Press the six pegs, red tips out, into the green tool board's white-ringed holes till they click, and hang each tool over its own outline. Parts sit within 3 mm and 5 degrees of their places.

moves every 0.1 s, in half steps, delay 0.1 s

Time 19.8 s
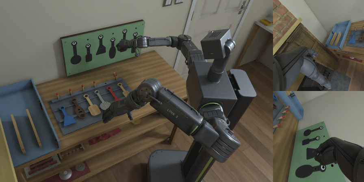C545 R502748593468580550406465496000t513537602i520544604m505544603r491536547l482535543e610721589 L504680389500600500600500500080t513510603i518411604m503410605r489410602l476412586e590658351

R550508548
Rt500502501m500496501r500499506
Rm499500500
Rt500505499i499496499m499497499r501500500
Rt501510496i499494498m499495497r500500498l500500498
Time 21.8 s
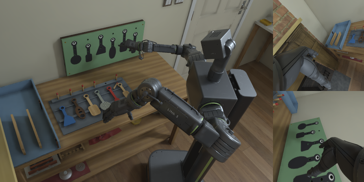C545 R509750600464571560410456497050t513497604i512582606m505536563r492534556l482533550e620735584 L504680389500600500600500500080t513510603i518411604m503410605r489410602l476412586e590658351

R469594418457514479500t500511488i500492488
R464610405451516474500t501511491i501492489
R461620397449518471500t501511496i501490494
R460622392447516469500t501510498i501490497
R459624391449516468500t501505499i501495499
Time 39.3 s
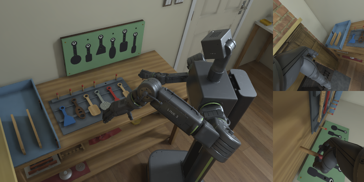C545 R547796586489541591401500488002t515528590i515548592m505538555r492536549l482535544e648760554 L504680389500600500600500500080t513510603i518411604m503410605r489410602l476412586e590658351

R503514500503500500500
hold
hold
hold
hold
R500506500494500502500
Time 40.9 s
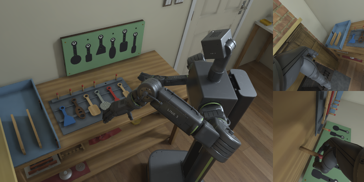C545 R547802586489544589401498489003t515527590i515548592m505538555r492536549l482535544e647762551 L504680389500600500600500500080t513510603i518411604m503410605r489410602l476412586e590658351

Rt500499500r500500501
Rt500498499i500502499
Rt500497500i500502500
Rt500494500i499507500m500500501r500500501l500500501
Rt500493501i499510500m500499504r500498503l501498502
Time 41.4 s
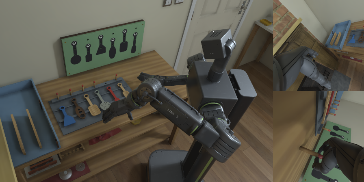C545 R547802586489544589401498489007t514524590i515551592m505538555r492536549l482535544e647762551 L504680389500600500600500500080t513510603i518411604m503410605r489410602l476412586e590658351

Rt500495500i499508500m500500505l500499502
Rm500500505r500499503
R503496500m500500504r500499502l501499502
R503480500r500500502l501499503
R503462500r500500502
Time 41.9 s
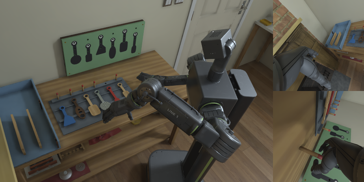C545 R547802586489544589401498489017t514519590i514560592m505537561r492533553l482533547e647762551 L504680389500600500600500500080t513510603i518411604m503410605r489410602l476412586e590658351

R503446500
R503438500r500500501l500500501
R500436500
R500442500m500500501e503478528
R501460502e501484522
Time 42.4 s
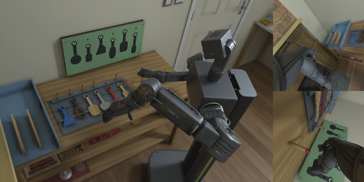C545 R547791586489544589401498489017t514519590i514560592m505537562r492534555l482533550e648759555 L504680389500600500600500500080t513510603i518411604m503410605r489410602l476412586e590658351

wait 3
R502498499
hold
Rt500500501i500501501
Rt500496507i500507508m499500509
Rt500485513i501518513m499510528
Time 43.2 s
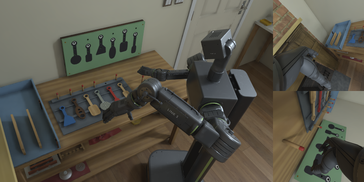C545 R547787586489544589401498489017t514519591i514560592m505537563r492534555l482533550e648757558 L504680389500600500600500500080t513510603i518411604m503410605r489410602l476412586e590658351

Rt500476512i503523511m499536540
Rt499477506i506520504m501549532
Rt498485501i504509501m501541515
Rt499493499i503505499m501524502
Rt499497499
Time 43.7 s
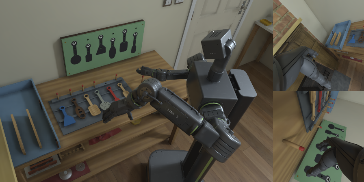C545 R547787586489544589401498489079t513492604i519587605m505581606r492534555l482533550e648757558 L504680389500600500600500500080t513510603i518411604m503410605r489410602l476412586e590658351

hold
R503498500494500502500t500506501i500492501m500494500
R503498500485500503500t500512501i500486501m500488500
R506496501472500506500t500516501i500486501
R507496500456502508500t500513500i500489500m500489500
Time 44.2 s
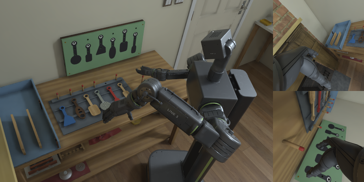C545 R547787586488546588401497489074t513495604i520581605m505584606r492534555l482533550e649756558 L504680389500600500600500500080t513510603i518411604m503410605r489410602l476412586e590658351

R507496500442506508500t500512500i500489500m500489500
R506496498434510509500t500513500i500489500m500488500
R504496499432514508500t500514500i500489500m500488500
R504496499430518507500i500495500m500488500
R504498499430522502500t500503500i500494500m500494500e492468533
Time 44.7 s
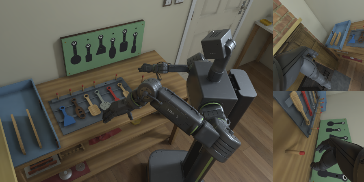C545 R548788585489576565401488497036t513516605i520563606m505566606r492534555l482533550e650751563 L504680389500600500600500500080t513510603i518411604m503410605r489410602l476412586e590658351

R506500501428526501500t500499500i500498500m500499500
R504504502432528498500t500504499i500495499m500498499
R504506502433530497500t500501500i500498500
R503510500442528496500t500503499i500498499m500497499
R503510500454524494500t500506499i500497499m500496499r500500499l500500499
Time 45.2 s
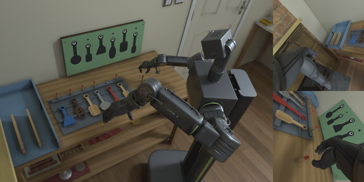C545 R549789584496597522402491520023t513522604i520557605m505558605r492534555l482533550e648746569 L504680389500600500600500500080t513510603i518411604m503410605r489410602l476412586e590658351

R504512499469516495500t500499500i500501500m500499500r500500501l500500501
R503508500485510496500t500498501
Rr500500501l500500501
hold
R502500499500500500500
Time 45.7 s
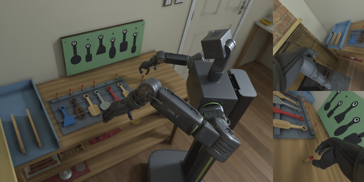C545 R549791584500600500405500533022t513522605i520557605m505556605r492534556l482533551e646746570 L504680389500600500600500500080t513510603i518411604m503410605r489410602l476412586e590658351

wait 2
R503516498
R503534498
R503546498498500501500
R500544497t500504499i500498500m500498500
R502532499t500506499i500496500m500496500
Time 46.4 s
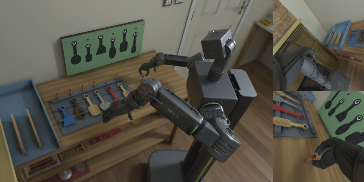C545 R549796584500600500405500533023t513521605i520557605m505557605r492534556l482533551e645748569 L504680389500600500600500500080t513510603i518411604m503410605r489410602l476412586e590658351

Rt500506500i500496500
Ri500496500m500496500
R502502499t500503500i500496500m500496500
R502500499t500504500i500495500m500496500
Rt500504500i500495500m500496500
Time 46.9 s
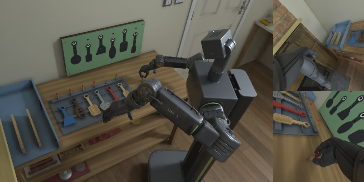C545 R549800583500600500405500533011t513528604i520552605m505551605r492534556l482533551e645749568 L504680389500600500600500500080t513510603i518411604m503410605r489410602l476412586e590658351

Rt500504500i500495500m500496500
Rt500501500i500499500m500499500
R502486499t500505498i500498499m500499499r500500499l500500499
R502460499t501510496i499496498m500497498r500500498l500500498
R502424506507500502500t501513495i499494497m500495497r500500497l501500498
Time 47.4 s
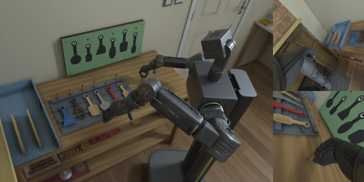C545 R549800583500600500405500533007t513529605i520549606m505549605r492534556l482533550e645749568 L504680389500600500600500500080t513510603i518411604m503410605r489410602l476412586e590658351

R501390519517500510500t501511496l501500498
R498378538533500521500r500500497l501501498e524476505
R498388558550500530500e531492487
R496408572562500537500r500500498l500500498
R495430581570500541500r500500498l500500498
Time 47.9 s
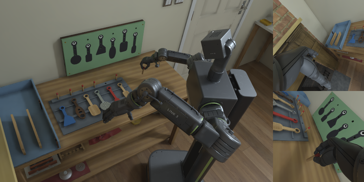C545 R548780589491599515406487532004t513531604i520548605m506548605r492534552l483533547e649745569 L504680389500600500600500500080t513510603i518411604m503410605r489410602l476412586e590658351

R495444584571500542500
R494452586572500544500m499494498r500500498l500500498
R494456586572500544500
R494458586574500543500
R494460586574500543500r499501499l500501499
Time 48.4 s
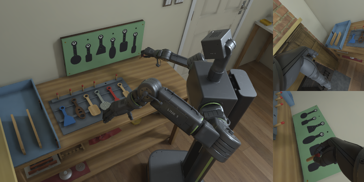C545 R546767608465574557416448515004t513532604i520548605m505548605r492533549l482533544e652754558 L504680389500600500600500500080t513510603i518411604m503410605r489410602l476412586e590658351

R492462588574502543500
R491464586571500542500
R492468583570500541500
R490474574559500533500r500501499l500501499
R488482561543502525500
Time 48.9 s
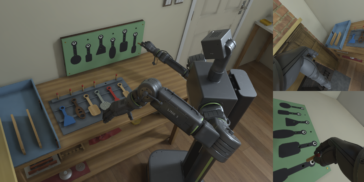C545 R543757627449524583436426482004t513532604i520548605m505548605r491534548l482534544e637769547 L504680389500600500600500500080t513510603i518411604m503410605r489410602l476412586e590658351

R490488544527502517500
R493492528
R496494515
hold
R501496502
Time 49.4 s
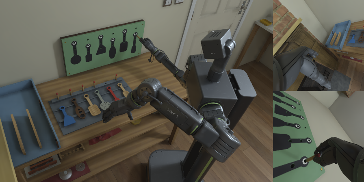C545 R541754636449500586445424467004t513532604i520548605m505548605r491535547l482535543e623772549 L504680389500600500600500500080t513510603i518411604m503410605r489410602l476412586e590658351

hold
hold
R494502512504500502500
R487506522506500505500
R483504525506500505500
R487498519
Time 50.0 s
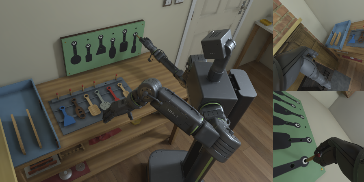C545 R540754638449498586445424466004t513532604i520548605m505548605r491535547l482535543e621771551 L505680389500600500600500500080t513510603i518411604m503410605r489410602l476412586e590658351

R492494513
R496492511
R496492511
R493496515
R493498515
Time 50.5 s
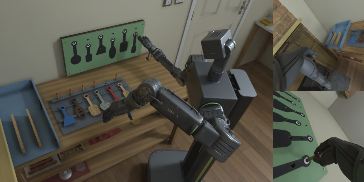C545 R537753642449496586447423464004t513532604i520548605m505548605r491535547l482535543e617770554 L504680389500600500600500500080t513510603i518411604m503410605r489410602l476412586e590658351

R494500512
hold
hold
hold
hold
